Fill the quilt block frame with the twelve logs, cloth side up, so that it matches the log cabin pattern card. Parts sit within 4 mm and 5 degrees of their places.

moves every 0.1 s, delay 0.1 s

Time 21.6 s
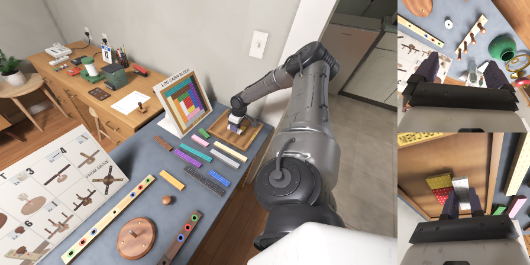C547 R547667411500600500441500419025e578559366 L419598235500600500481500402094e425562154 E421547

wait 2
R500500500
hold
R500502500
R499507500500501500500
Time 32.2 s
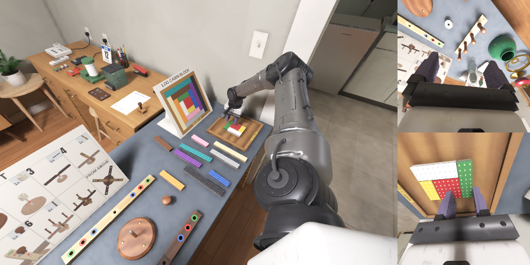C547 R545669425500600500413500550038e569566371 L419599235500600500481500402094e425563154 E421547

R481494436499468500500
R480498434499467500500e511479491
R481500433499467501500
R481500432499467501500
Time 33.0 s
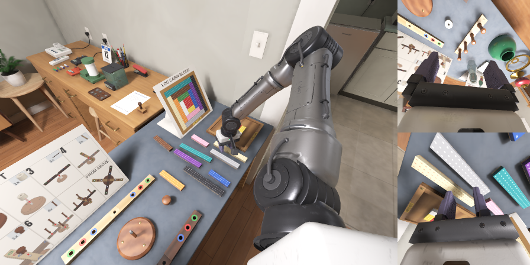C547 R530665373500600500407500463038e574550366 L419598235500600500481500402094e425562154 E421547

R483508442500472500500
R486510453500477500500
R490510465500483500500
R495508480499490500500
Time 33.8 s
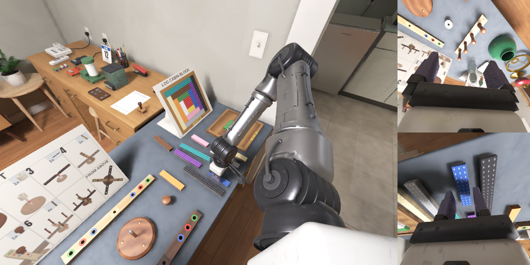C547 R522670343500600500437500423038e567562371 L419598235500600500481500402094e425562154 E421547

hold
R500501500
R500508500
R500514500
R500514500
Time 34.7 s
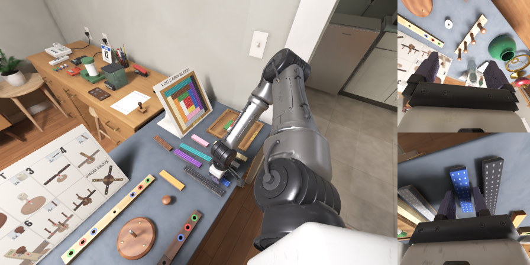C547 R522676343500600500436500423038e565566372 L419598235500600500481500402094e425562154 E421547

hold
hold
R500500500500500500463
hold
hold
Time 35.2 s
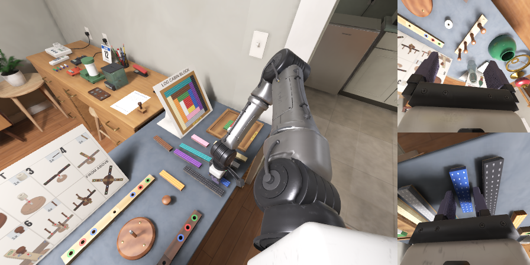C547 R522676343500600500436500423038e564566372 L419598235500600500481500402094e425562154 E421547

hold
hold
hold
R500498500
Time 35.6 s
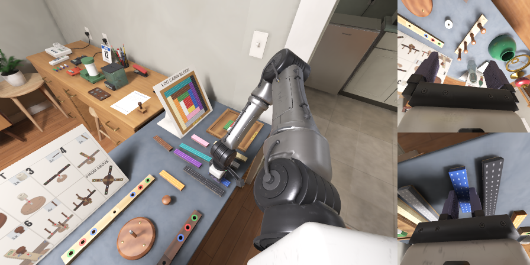C547 R522676343500600500436500423025e564566372 L419598235500600500481500402094e425562154 E421547

R500489500
R501479501
R504473507
R507473516
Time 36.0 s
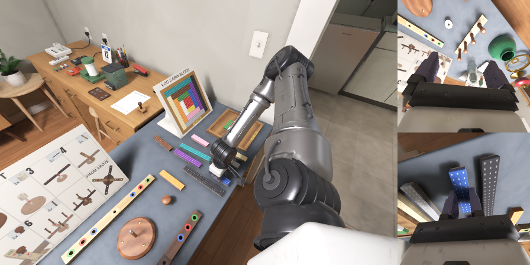C547 R522672344500600500436500423025e566562371 L419598235500600500481500402094e425562154 E421547

R513480532e517469488
R519487546500499500500e516471487
R524494557e508475490
R526498562500499500500e502481493
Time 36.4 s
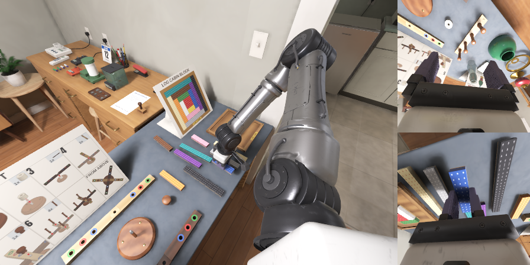C547 R527663355500600500437500423025e573550366 L419598235500600500481500402094e425562154 E421547

R526499565e501488496
R526500565501498500500e504499498
R527499565e508507499
R527500565500498500500
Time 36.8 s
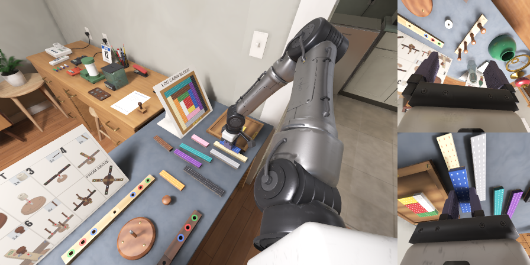C547 R537663381500600500438500422025e574545364 L419598235500600500481500402094e425562154 E421547

R527501565
R526503563500498500500
R525506560
R523508556501499499500
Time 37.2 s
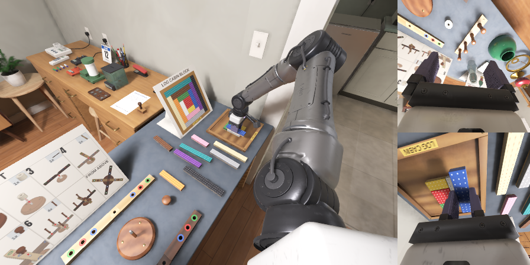C547 R547663405500600499439499421025e577554365 L419598235500600500481500402094e425562154 E421547

R518510545501499499500
R513510533
R508509519
R504506509
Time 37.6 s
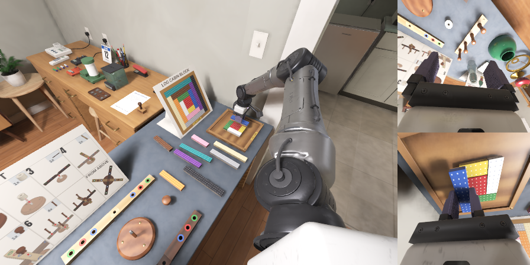C547 R556666428500600500440500420025e573565369 L419598235500600500481500402094e425562154 E421547

hold
hold
hold
R500500500
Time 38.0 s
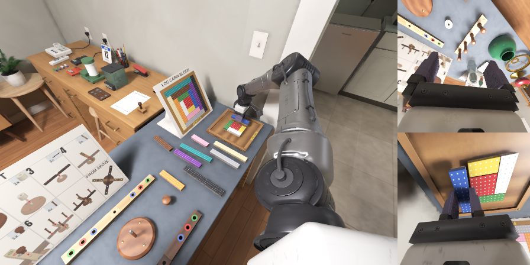C547 R557668430500600500440500420025e571568370 L419598235500600500481500402094e425562154 E421547

R500501500
R499505501
R499509501
R498511499
R498509498
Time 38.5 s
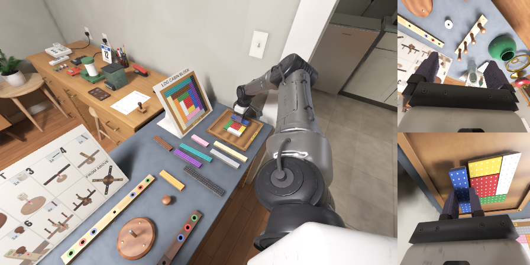C547 R557670430500600500440500420025e570569370 L419598235500600500481500402094e425562154 E421547

R499506499
R500504500
hold
hold
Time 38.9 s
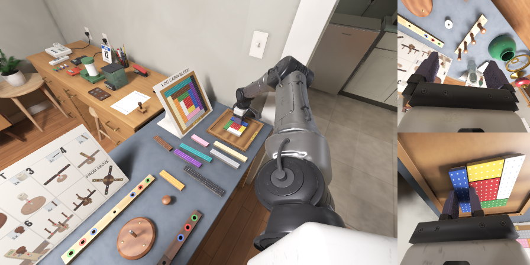C547 R557672430500600500440500420025e569571371 L419598235500600500481500402094e425562154 E421547

hold
R500501500500500500513
hold
hold
hold
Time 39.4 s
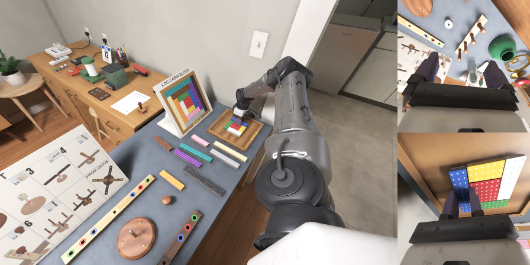C547 R557673430500600500440500420025e568571371 L419598235500600500481500402094e425562154 E421547

hold
hold
hold
hold
R493492496
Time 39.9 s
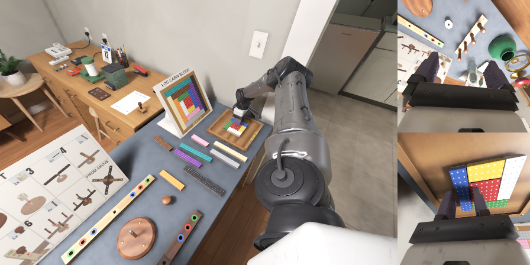C547 R557673430500600500440500420037e568571371 L419598235500600500481500402094e425562154 E421547

R484485491
R470482483
R457485475499501500500
R447490469
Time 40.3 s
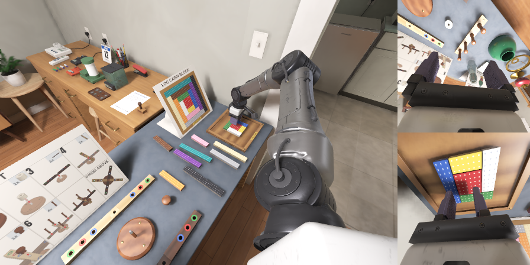C547 R548667425500600500440500420038e571566370 L419598235500600500481500402094e425562154 E421547

R441494466500502500500
R439498465
R440502466
R443506467499501501500
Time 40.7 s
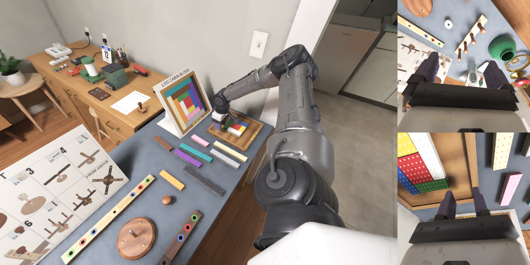C547 R527665413501600500438501421038e569563370 L419598235500600500481500402094e425562154 E421547

R447508470499502501500
R457510475
R469511482500501500500
R482508489
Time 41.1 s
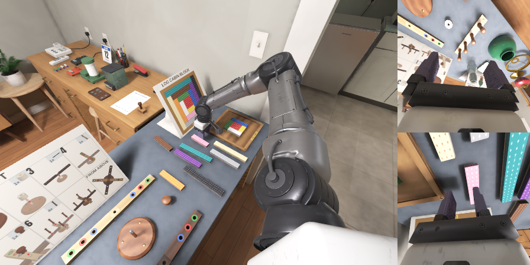C547 R504669400500600500437500422038e562569373 L419598235500600500481500402094e425562154 E421547

R491505495
hold
R499501500
hold
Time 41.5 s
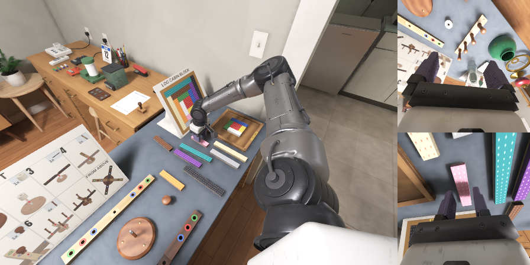C547 R501671397500600500437500423038e559572374 L419598235500600500481500402094e425562154 E421547

hold
R501508500
R501515501
R500514500
R500508500
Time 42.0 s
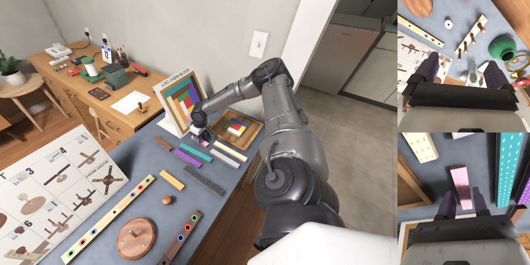C547 R501674398500600500437500422038e558574374 L419598235500600500481500402094e425562154 E421547

hold
R500502500
hold
hold
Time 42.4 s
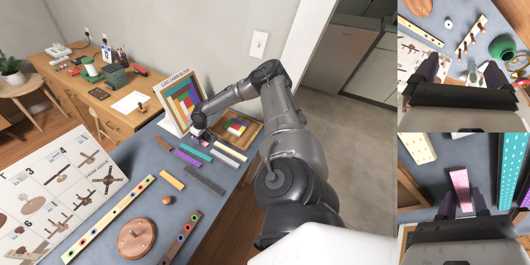C547 R501676398500600500437500423038e557575374 L419598235500600500481500402094e425562154 E421547

R500500500500500500463
hold
hold
hold
hold
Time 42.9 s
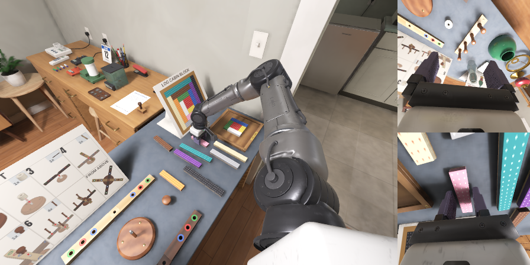C547 R501676398500600500437500423032e557575374 L419598235500600500481500402094e425562154 E421547

hold
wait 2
R500498500
R500489500
R501479501500501500500
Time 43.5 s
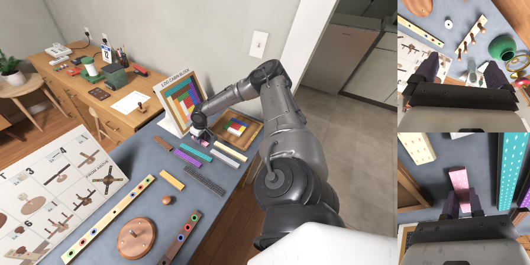C547 R501676398500600500437500423025e557575374 L419598235500600500481500402094e425562154 E421547

R507473502500504500500
R514473503500509500500
R528479506500519500500e523480493
R540487509500528500500
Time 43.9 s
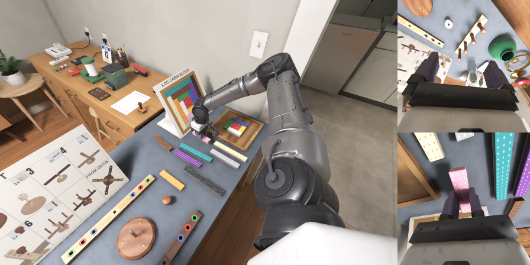C547 R503666398500600500432500427025e562568373 L419598235500600500481500402094e425562154 E421547

R550494511500534500500
R555498512500537500500
R556500513500538500500
R557500513500538500500
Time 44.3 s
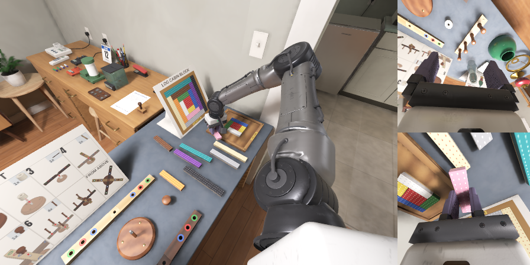C547 R519663402500600500410500457025e571560369 L419598235500600500481500402094e425562154 E421547

R557501512500538500500
R556502512500538500500
R553505512500536499500
R549507511500534499500
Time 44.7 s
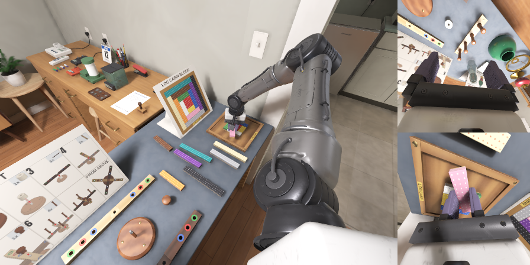C547 R546663407500600500402500518025e577554366 L419598235500600500481500402094e425562154 E421547

R540509509500527500500
R530509506500520500500
R517508504500512500500
R508505502500506500500
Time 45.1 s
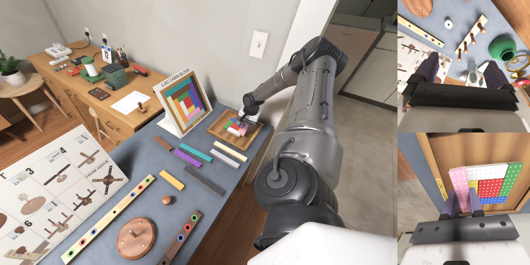C547 R563667411500600500416500555025e580556365 L419598235500600500481500402094e425562154 E421547

hold
R501501500
hold
hold
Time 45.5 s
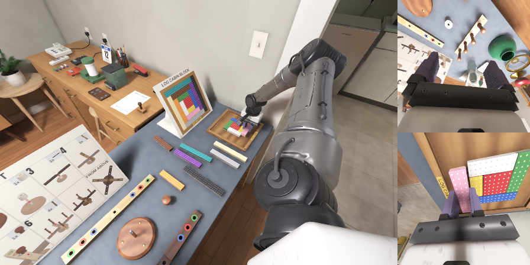C547 R565668412500600500420500559025e580557365 L419598235500600500481500402094e425562154 E421547

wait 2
R500504501
R500509501
R499510501
R499509501
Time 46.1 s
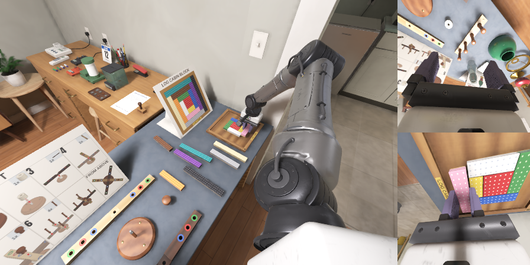C547 R565670412500600500420500559025e579558365 L419598235500600500481500402094e425562154 E421547

R499506501
R499505501
hold
R500501500
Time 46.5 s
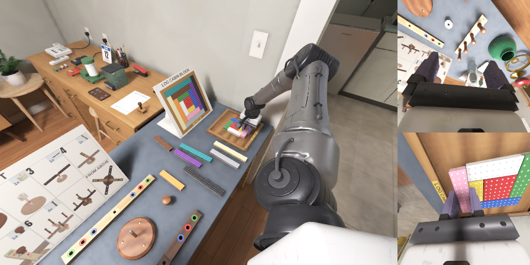C547 R564673412500600500420500559025e578560366 L419598235500600500481500402094e425562154 E421547

hold
hold
R500500500500500500513
hold
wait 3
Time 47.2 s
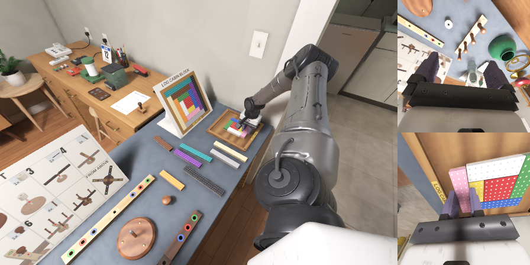C547 R564673412500600500419500559025e578561366 L419598235500600500481500402094e425562154 E421547

hold
hold
hold
R494492495500498500500
R486485489500494500500
